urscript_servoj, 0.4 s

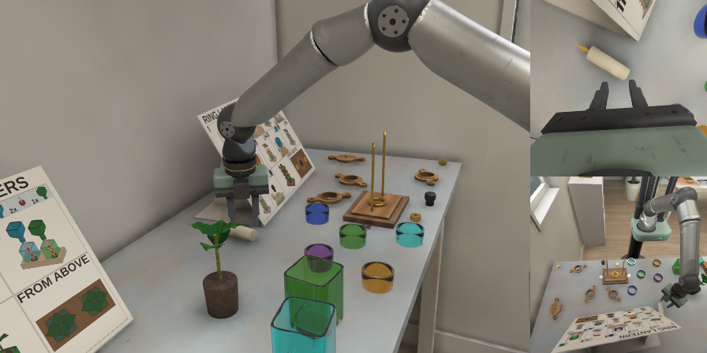R joints -2 52 -6 75 -1 50 59, 683 -30 57, 5 -9 -99, -86 -51 0, 37. Torso joints 467. Base. Camera 209 742 489, 45 -83 -34, -89 -46 -6
servoj([-0.0420, 0.8991, -0.0986, 1.3151, -0.0119, 0.8753, 1.0306])
rq_move(169)
set_torso([0.467])
set_base([0.000, 0.000, 0.0000])

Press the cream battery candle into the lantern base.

servoj([0.1053, 0.9183, 0.0788, 1.2752, -0.0994, 0.9180, 0.4545])
